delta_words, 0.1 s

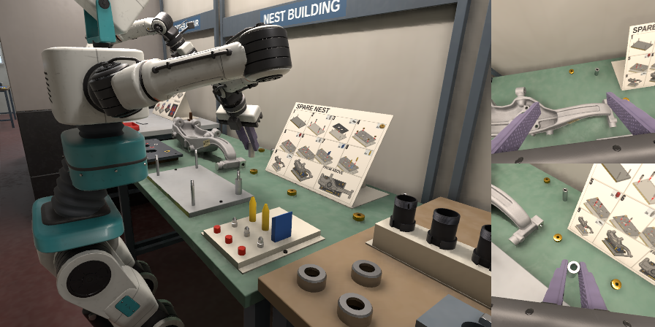R 20 252 1001, 28 80 53, 89 0 -46, 21. L -167 56 1308, 52 79 34, 55 0 -84, 128. Base. Camera 384, 0 30 95, 100 0 0

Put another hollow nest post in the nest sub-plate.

R left 42 away 33 ccw 1 close 21 L up 1 tipaway 0 B500500500
